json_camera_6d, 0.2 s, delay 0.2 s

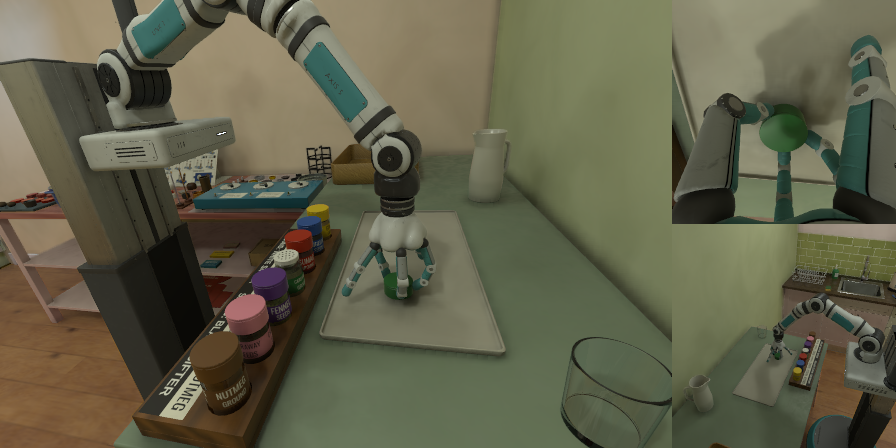R 123 113 606, 9 91 40, 54 29 -79, 50, tips 0 -33 145, 102 -33 138, 19 27 145, -20 28 145, -102 -33 138. Base. Camera 390, -9 -91 -40
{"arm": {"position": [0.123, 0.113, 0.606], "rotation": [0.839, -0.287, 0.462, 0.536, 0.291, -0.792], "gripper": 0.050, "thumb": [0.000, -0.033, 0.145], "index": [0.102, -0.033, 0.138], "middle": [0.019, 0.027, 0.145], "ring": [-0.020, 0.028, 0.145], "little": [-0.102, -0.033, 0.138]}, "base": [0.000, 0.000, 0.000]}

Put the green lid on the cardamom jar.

{"arm": {"position": [0.084, 0.064, 0.584], "rotation": [0.690, -0.349, 0.634, 0.718, 0.215, -0.662], "gripper": 0.036, "thumb": [0.000, -0.012, 0.135], "index": [0.092, -0.030, 0.144], "middle": [0.008, 0.012, 0.138], "ring": [-0.009, 0.011, 0.137], "little": [-0.093, -0.030, 0.144]}, "base": [0.000, 0.000, 0.000]}
